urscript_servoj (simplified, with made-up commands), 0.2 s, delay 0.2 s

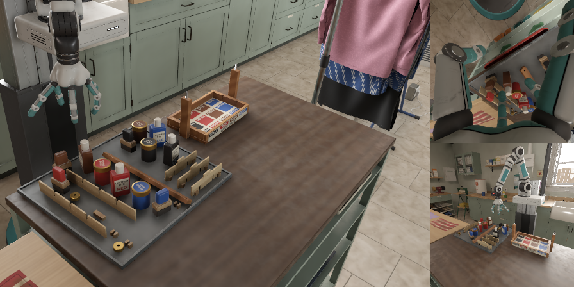R joints 35 14 138 0 28 -34, 345 -197 1032, 0 -1 -100, 100 -3 0, 99, tips 0 -58 146, 113 -36 129, 34 46 147, -34 47 147, -112 -36 130. Torso joints 822. Base. Camera 1248 -869 1683, -43 70 -57, 82 57 9
servoj([0.6167, 0.2482, 2.4050, -0.0028, 0.4846, -0.5887])
rq_move(95)
set_thumb([0.000, -0.058, 0.146])
set_index([0.113, -0.036, 0.129])
set_middle([0.034, 0.046, 0.147])
set_ring([-0.034, 0.047, 0.147])
set_little([-0.112, -0.036, 0.130])
set_torso([0.822])
set_base([0.000, 0.000, 0.0000])

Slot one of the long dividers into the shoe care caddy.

servoj([0.6143, 0.2465, 2.4067, -0.0030, 0.4848, -0.5854])
rq_move(94)
set_index([0.112, -0.036, 0.130])
set_ring([-0.034, 0.046, 0.147])
set_base([0.022, -0.092, -0.0001])
